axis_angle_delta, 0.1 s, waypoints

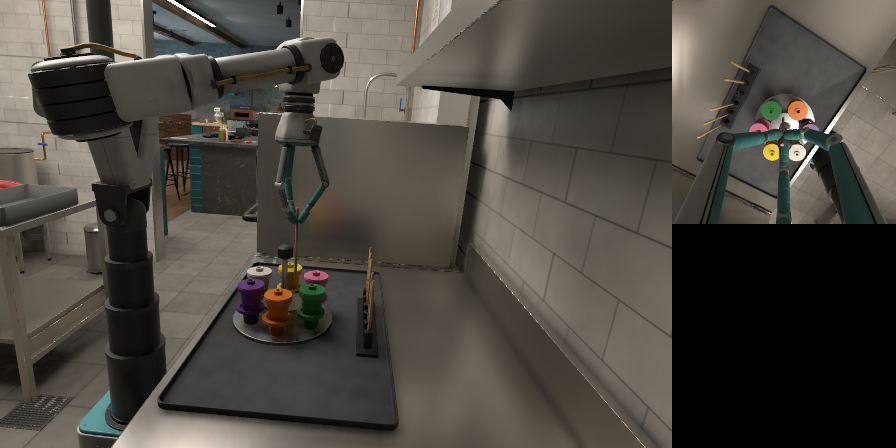R 513 -253 257, 1 0 -100, -100 -2 -1, 3, tips 0 -10 199, 5 3 199, -8 4 199. Base. Camera 639 -1027 462, -6 96 -26, 100 8 6

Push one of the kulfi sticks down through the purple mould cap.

position: -9.3 0.7 -0.5; rotation: 0.28 0.87 -0.40 1.0; gripper: 0.1; thumb: 0.0 0.1 0.0; index: -0.1 -0.1 -0.1; middle: 0.1 -0.2 -0.1
base: 0.0 0.0 0.0
